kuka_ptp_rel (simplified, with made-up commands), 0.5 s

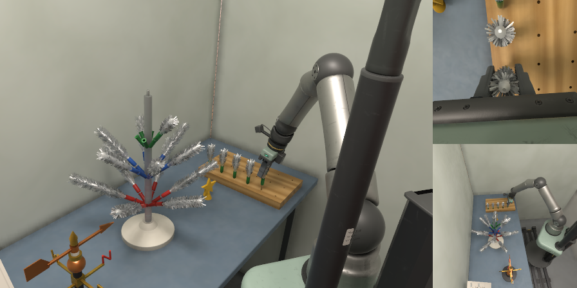R joints 16 45 3 96 19 31 -66, 622 -100 80, 21 16 -97, 59 -81 0, 31. Torso joints 548. Base. Camera -441 520 787, 83 -33 -45, -33 -94 8

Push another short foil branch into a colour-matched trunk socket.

PTP_REL {A1 -2.03, A2 -10.40, A3 1.18, A4 3.05, A5 3.92, A6 7.17, A7 1.93}
GRIP(27.4)
